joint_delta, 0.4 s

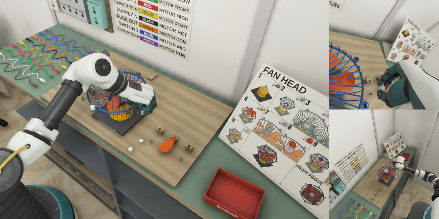R joints 7 46 101 15 -81 54, 453 -527 154, 4 -4 -100, 67 -74 5, 5, tips 15 33 124, 24 53 125, 6 53 125, -10 43 56, -22 42 51. Torso joints 450. Base. Camera 18 -861 731, 60 35 -72, 52 -85 1

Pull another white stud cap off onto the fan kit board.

R280624492583730555495t500508498i499497499m500497499r500500500l500500500 B500500500
